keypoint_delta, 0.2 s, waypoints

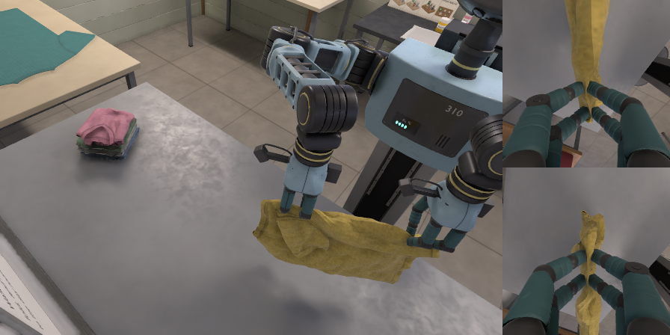R 123 478 335, -2 100 -7, 24 8 97, 0, tips 17 -5 131, 19 11 131, -19 9 130, -19 -6 130. L 354 478 281, -2 100 -7, 24 7 97, 0, tips 19 7 130, 19 -9 130, -19 -2 130, -19 13 130. Base. Camera 787, 6 74 67, 100 -9 0

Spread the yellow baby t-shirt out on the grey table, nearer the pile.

R501497509492498495498500493t501538466i500450446m500453447r500546446 L488498477496500492490498494t500463468i500548446m500544443r500451449
